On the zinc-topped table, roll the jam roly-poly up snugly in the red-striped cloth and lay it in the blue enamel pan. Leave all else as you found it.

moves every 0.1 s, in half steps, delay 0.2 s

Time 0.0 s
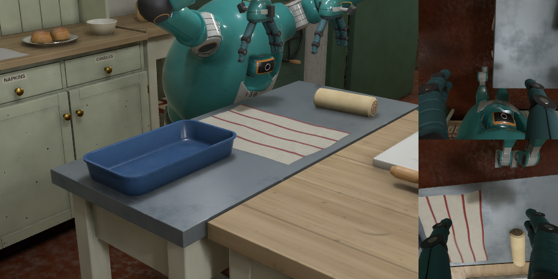C521 R533592655500600501572499569126t500425646i512574647m488574647e464555638 L592599708500600500428500430126t500575645i512426647m488426647e645554760

hold
B500499500
B500497500
B500494500
B500490500
B500487501
B501484501
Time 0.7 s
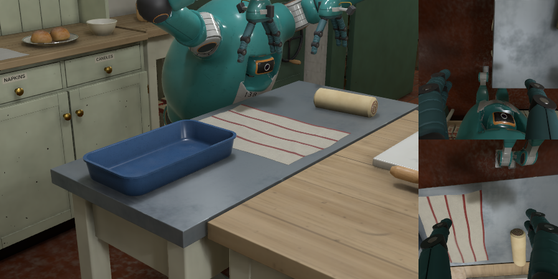C521 R532591654500600501572500569126t500425646i512574647m488574647e463555637 L591599708500600500428500430126t500575645i512426647m488426647e644554760

B501482501
B501479500
B500476500
B500473501
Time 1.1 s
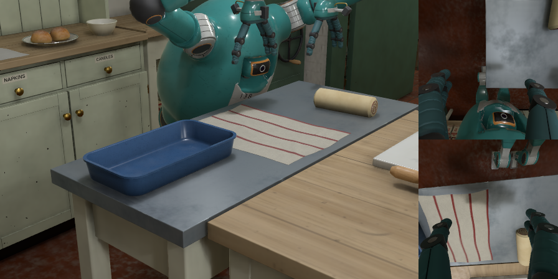C521 R528592649500600501572499570126t500425646i512574647m488574647e459555632 L587599703500600500428500430126t500575645i512426647m488426647e639554755

B501471501
B501470501
B501468501
B501466501
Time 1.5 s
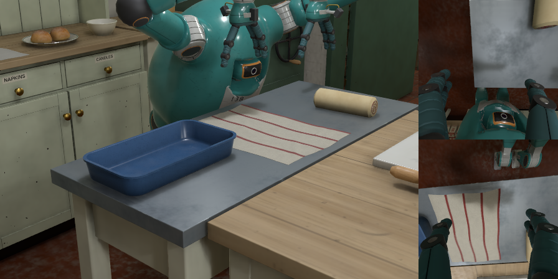C521 R520591641500600501572499570126t500425646i512574647m488574647e451555624 L578599695500600500429500430126t500575645i512426647m488426647e631554747

B501464501
B501463501
B501463502
B501462502
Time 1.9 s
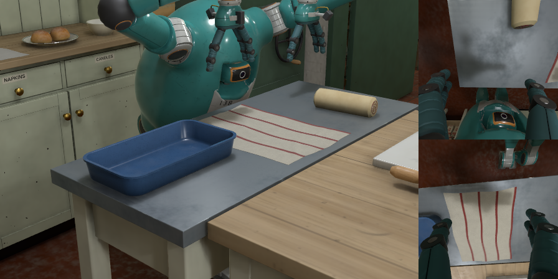C521 R510592630500600501571499570126t500425646i512574647m488574647e441555613 L568599684500600500429500430126t500575645i512426647m488426647e621554737

B501461501
B501461501
B501461501
B501462501
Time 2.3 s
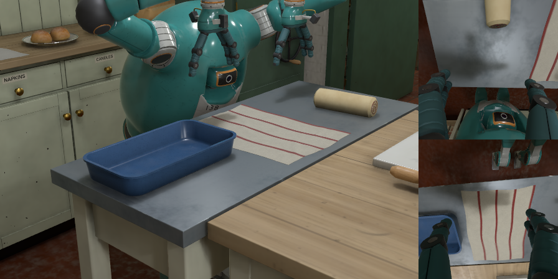C521 R499591618500600501571500570126t500425646i512574647m488574647e430555601 L557599673500600500429500429126t500575645i512426647m488426647e610554725

B501462501
B501463501
B501464502
B501465502
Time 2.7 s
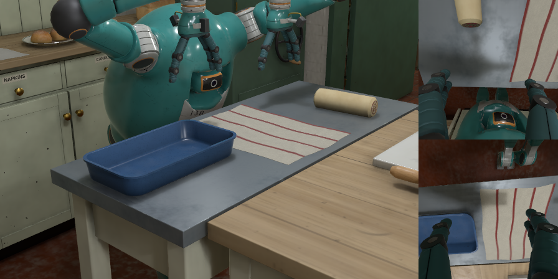C521 R487592606500600501571499571126t500425646i512574647m488574647e419555588 L546599660500600500429500429126t500575645i512426647m488426647e598554713

B501467501
B501469500
B501471501
B501473501
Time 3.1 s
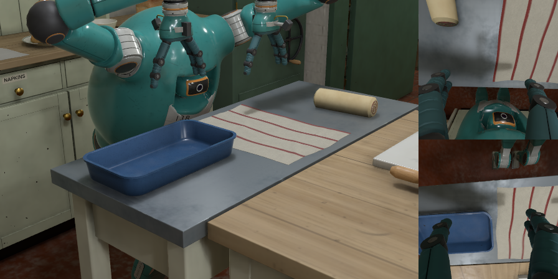C521 R479592596500600501571499571126t500425646i512574647m488574647e409555577 L536599651500600500430500429126t500575645i512426647m488426647e587554702

B500475501
B500478501
B501481501
B501483500
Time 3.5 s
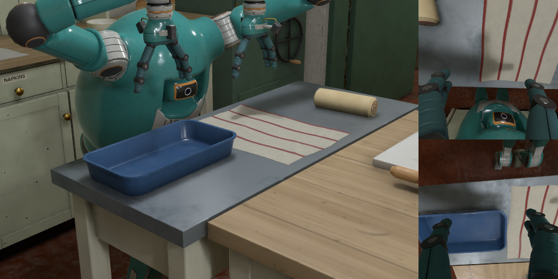C521 R469592586500600501570499571126t500425646i512574647m488574647e401555568 L527600641500600500430500429126t500575645i512426647m488426647e579554694

B500486500
B500490500
B500493500
B500495500
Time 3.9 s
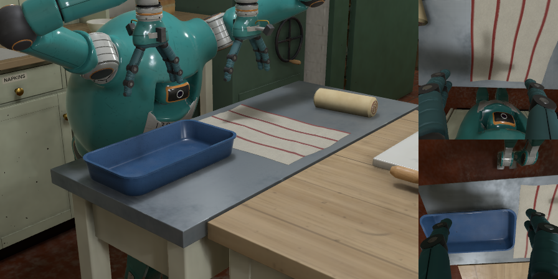C521 R464592580500600501570499571126t500425646i512574647m488574647e396555562 L522600635500600500430500429126t500575645i512426647m488426647e574554688

hold
hold
hold
hold
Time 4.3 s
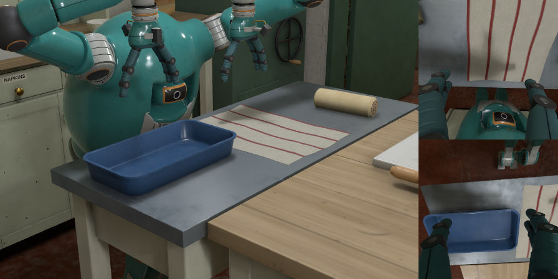C521 R463592578500600501570499571126t500425646i512574647m488574647e395555560 L520599633500600500430500429126t500575645i512426647m488426647e572554687

hold
R501502504500506500500t500501500i500499500m500499500 L510500500t500498500i500502500m500502500
R507506509500514500500t500510500i500490500m500490500 L524500502t500490500i500510500m500510500
R513510518500526500500t500512500i500488500m500488500e515500494 L544502505500498500500t500488500i500512500m500512500
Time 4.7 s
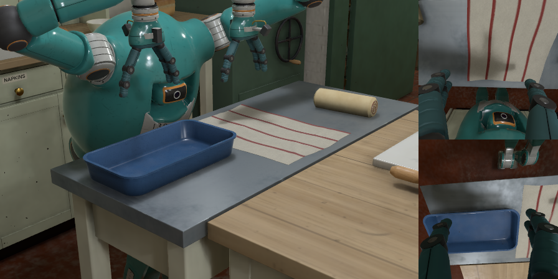C521 R463592579500600501570499571126t500425646i512574647m488574647e395555560 L520599634500600500430500429126t500575645i512426647m488426647e572554687

R517514523500536500500t500511500i500489500m500489500 L558502505500496500500t500489500i500511500m500511500
R518516527500540500500t500508499i500490499m500490499 L568504506500496500500t500492500i500511500m500511500
R520516527500542500500t500506500i500489500m500489500 L570502504t500494500i500511500m500511500
R520516529500542500500t500506500i500489500m500489500e527496492 L572502505500498500500t500494500i500511500m500511500
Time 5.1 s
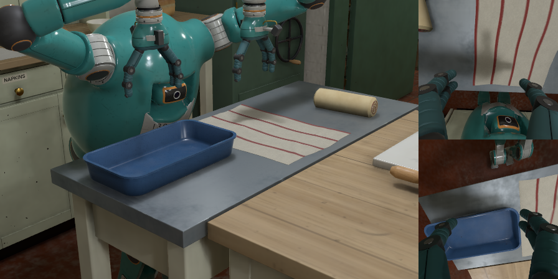C521 R465594582500600500582500557109t500436646i512562647m488562647e398555559 L529600634500600500431500428109t500564646i512438647m488438647e575557692

R520516527500542498500t500506500i500488500m500488500e527500492 L572502505500496498500t500494500i500511500m500511500
R520516527500544498500t500507500i500496500m500496500e527494496 L570504506500496498500t500493500i500504500m500504500
R518516527502544500500t500508500i500496500m500496500 L570502506500496500500t500493500i500504500m500504500
R518516529502544500500t500508500i500497500m500497500 L572502507500496500500t500492500i500504500m500504500
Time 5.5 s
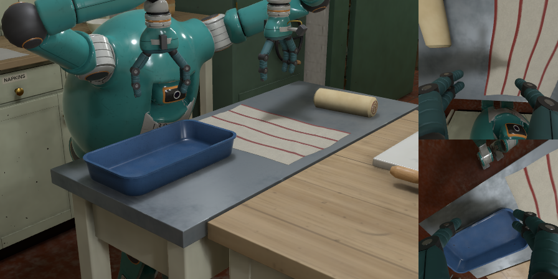C521 R470597588500600500596500528089t500444646i512550647m488550647e404553558 L545600635499600500433500426089t500556646i512450647m488450647e578560700

R520516529500544500500t500499500 L572504505t500501500i500503500m500503500
R520516527500544500500t500510500i500487499m500487499 L572504505500496498500t500489499i500512499m500512499
R520516527500544500500t500503500i500499500m500499500e535498495 L572502505t500497500i500501500m500501500
R520516527500544498500 L566504504500496500500
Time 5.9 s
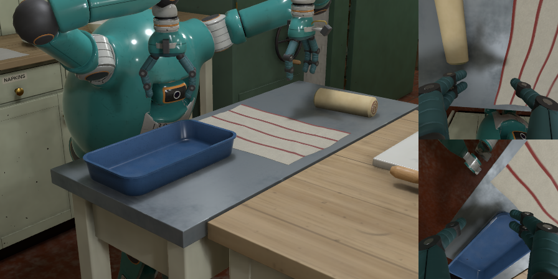C521 R474601594500600500600500495077t500451646i512545647m488545647e410551558 L561601636499600500434500424077t500549646i512455647m488455647e580563706

R520518527500544500500 L562508503t500501500
R520516529500544500500 L558510505e500500512
R518516529500542500500 L556512506498496498500e501500508
R518516527500540498500 L550510503
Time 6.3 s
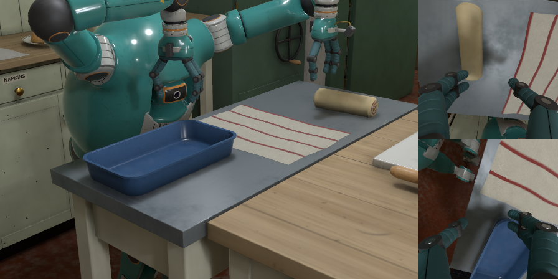C521 R479604600500600500593500462071t500455646i512543647m488543647e419550558 L576602637499600501437500423071t500545646i512457647m488457647e581565709

R517514523500538498500 L544512503500498500500
R511510518502530500500e526504500 L534510501500498500500
R508506511502520500500e521510497 L522506501
R505504505e512506498 L510502501
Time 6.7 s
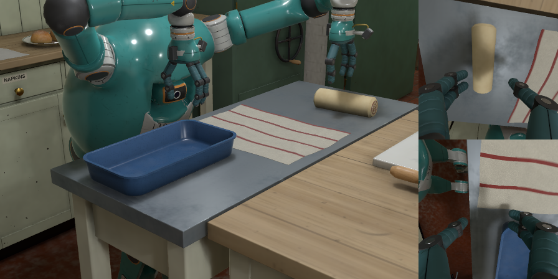C521 R483607606500600500579499439072t500455646i512544647m488544647e426547559 L586604638500600500438500422072t500545646i512456647m488456647e581566711

hold
hold
hold
L500506500
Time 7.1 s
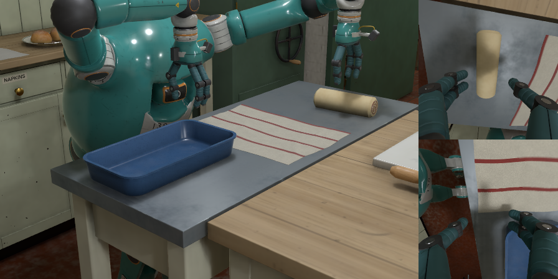C521 R484608608500600500571500429072t500455646i512544647m488544647e429548559 L590605639500600500439500421072t500545646i512456647m488456647e581567711

L500516500
L502530500
L502542502
L502548502
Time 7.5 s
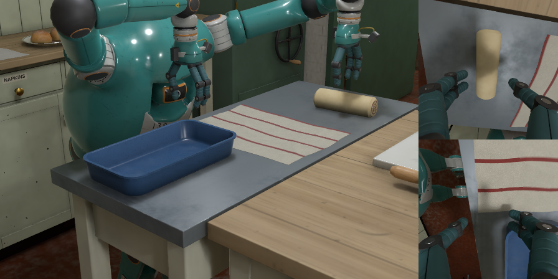C521 R484609608500600500571500430072t500455646i512544647m488544647e429548559 L590607639500600500439500421072t500545646i512456647m488456647e582567711

L502550502
L502550502
L500546502
L500534500
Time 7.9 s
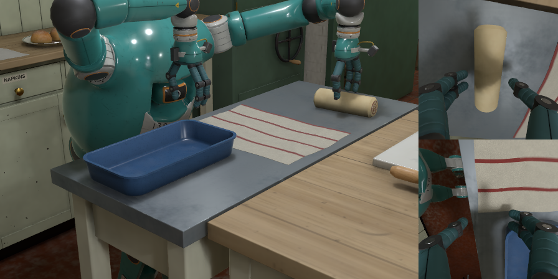C521 R484609608500600500571500430072t500455646i512544647m488544647e429548559 L590617639500600500439500421072t500545646i512456647m488456647e583571713

L502520500
L500510500
hold
L500500500
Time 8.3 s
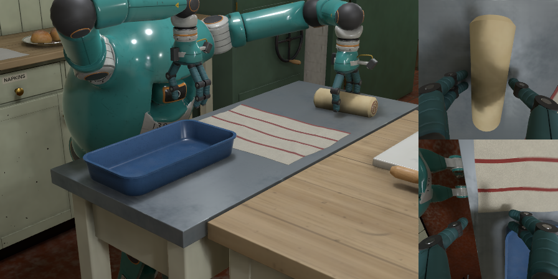C521 R484609608500600500571500430072t500455646i512544647m488544647e429548559 L590625639500600500439500421072t500545646i512456647m488456647e583574714

hold
Lt500496500i500504500m500504500
Lt500488500i500512500m500512500
hold
Lt500488500i500512500m500512500
Lt500499500i500500499m500500499
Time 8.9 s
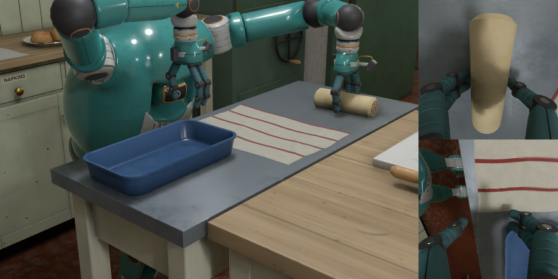C521 R484609608500600500571500430072t500455646i512544647m488544647e429548559 L590625639500600500439500421065t500541646i512460647m488460647e583574714

Lt500496499i500501499m500502499
Lt500493498i500504499m500504499
Lt500491498i500506499m500506499
Lt500493498
Lt500491498i500508499m500508499
hold
Lm500508499
Lm500507499
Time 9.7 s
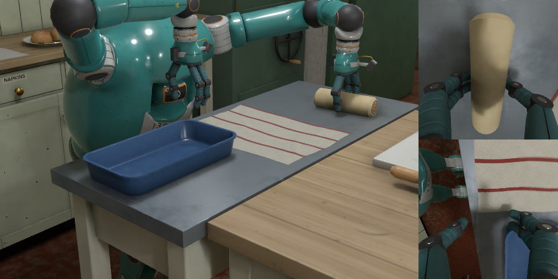C521 R484609608500600500571500430072t500455646i512544647m488544647e429548559 L590625639500600500439500421050t500534645i512467646m488467646e583574714

Rt500502500i500496500m500496500 L500496500
Rt500510500i500488500m500488500 L500488500
Rt500511500 L498474500500502498500t500490499i500506499m500506499
Rt500511500i500488500m500488500 L492458497500506498500
R498500502t500512500i500489500m500489500 L485448490500514500500
Rt500508498i500493499m500493499 L468458481500528500500t500492498i500507499m500507499
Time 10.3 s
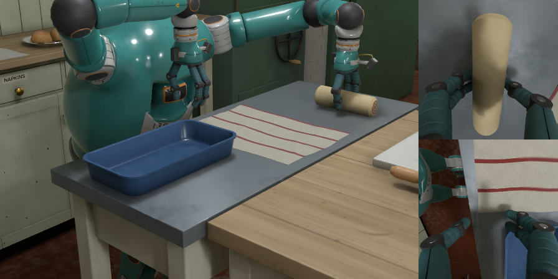C521 R484609608500600500571500430057t500462646i512536647m488536647e429548559 L590623639500600500438500421046t500532645i512469646m488469646e583573714

Rt500503500i500497500m500497500 L452474471500544500500e496486473
Rt500506499i500495499m500495499 L439490463500554500500e497494465
Rt500515496i500488497m500488497 L433496460500560500500e497498455
Rt500503499i500497499m500497499 L431500459500564500500e495498453
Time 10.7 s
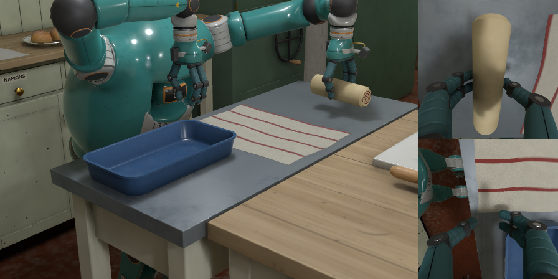C521 R484609608500600500571500430038t500472645i512526646m488526646e429548559 L584615635500600500423500436044t500531645i512469647m488469646e582570710

Rt500497501i500502501m500502501 L430500457500564500500
L430500457500562500500
L431498459500562500500
L431498459500562500500
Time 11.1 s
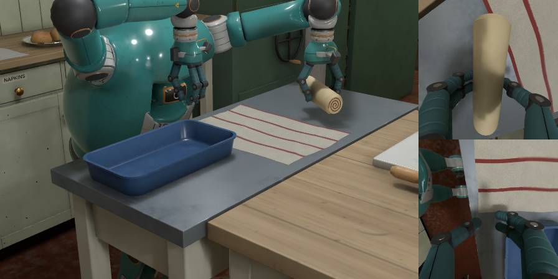C521 R484609608500600500571500430023t500480643i512520645m488520645e429548559 L571615628500600500404501472044t500531645i512470647m488470646e581570699

Ri500501500m500501500 L431498459500562500500
L432500457500562500500
L432500457500562502500e476496442
L431502459500558502500
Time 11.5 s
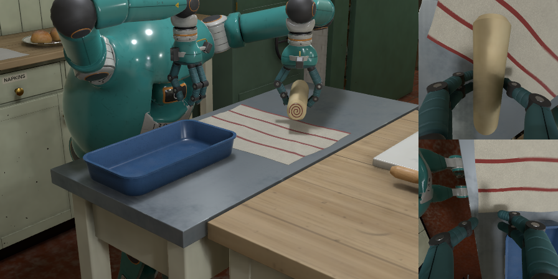C521 R484609608500600500571500430034t500474645i512524647m488524647e429548559 L555616618501600500402501519043t500531645i512470647m488470646e579571687

R500500500 L435506462500550500500
L441516465500536500500
L448524468500520500500
L463530476498508500500
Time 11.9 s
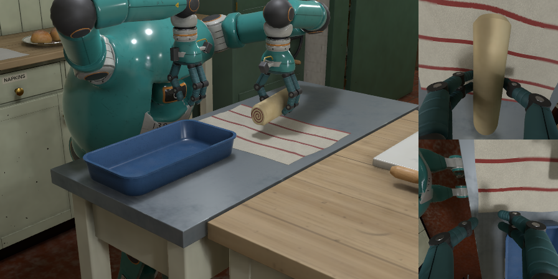C521 R484609608500600500571500430034t500474646i512525647m488525647e429548559 L540617609500600500420500560043t500531645i512470647m488470646e573572674

L476528486
L489520494
L498510500
L500502502
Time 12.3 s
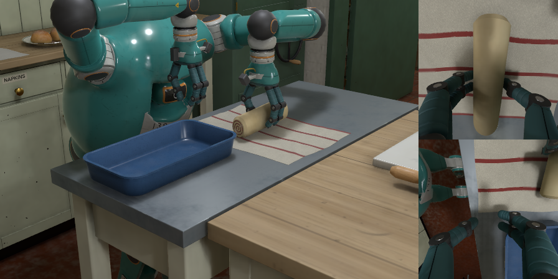C521 R484609608500600500571500430034t500474646i512525647m488525647e429548559 L530623603501600500430501571043t500531645i512470647m488470646e569575667

hold
L500498500
hold
L500500500502500500500t500495499i500505499m500504499
Lt500498500i500502500m500501500
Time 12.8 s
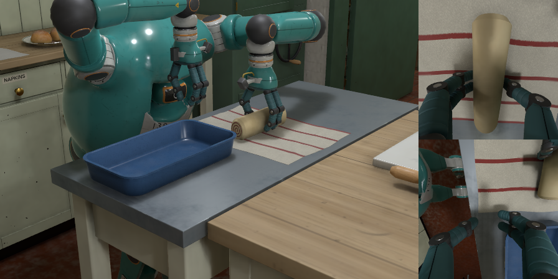C521 R484609608500600500571500430034t500474646i512525647m488525647e429548559 L529625603501600500429501571043t500530645i512470647m488470647e569576666

Lt500501500i500499500m500499500
Lt500502500i500497500m500498500
Lt500503500i500496500m500496500
Lt500504500i500495500m500495500
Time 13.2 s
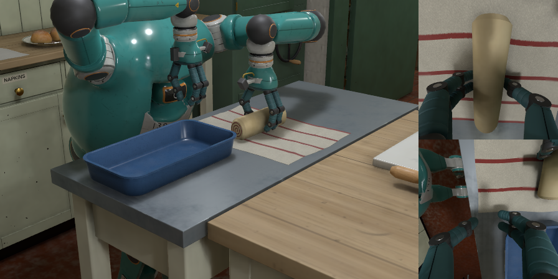C521 R484609608500600500571500430034t500474646i512525647m488525647e429548559 L529625603500600500429500571046t500532646i512469647m488469647e569576666

Lt500511500i500490500m500490500
hold
Lt500507500
Lt500502500
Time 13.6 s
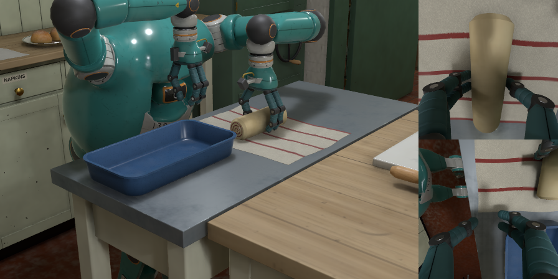C521 R484609608500600500571500430034t500474646i512525647m488525647e429548559 L529625603500600500429500571060t500539646i512462647m488462647e569576666

L500498500
L500488500
L500474500
L500456500
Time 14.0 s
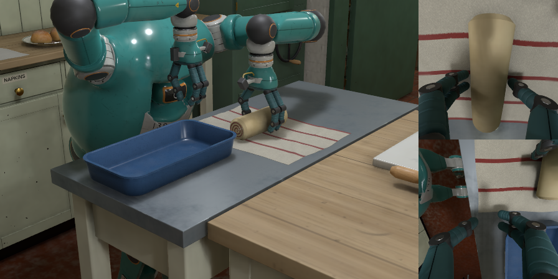C521 R484609608500600500571500430034t500474646i512525647m488525647e429548559 L529625603500600500429500571068t500544646i512458647m488459647e569576666

L499442504t500496500i500504500m500504500
L497444520t500488500i500512500m500512500
L496456538t500488500m500512500
R500502500 L495474562t500488500i500512500m500512500
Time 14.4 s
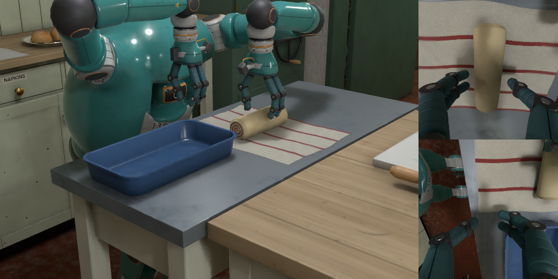C521 R484609608500600500571500430034t500474646i512525647m488525647e429548559 L529614604500600500429500571065t500542646i512460647m488460647e568571666

R500508500 L492490580t500498500i500502500m500502500
R500518500 L491500590t500494499i500505499m500505499e531494561
R500526500 L488504593t500499500i500501500m500501500e529492565
R498534500 L488504591t500495499i500504499m500504499e525492564
